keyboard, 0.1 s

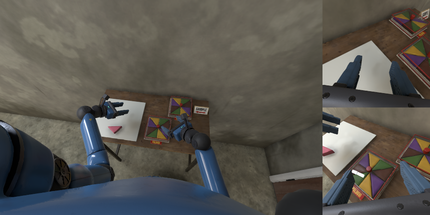R 54 690 329, -48 59 65, 80 0 59, 92. L -229 737 457, 65 57 49, 60 0 -80, 56. Base. Camera 855, 0 85 53, 100 0 0

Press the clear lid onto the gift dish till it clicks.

esc
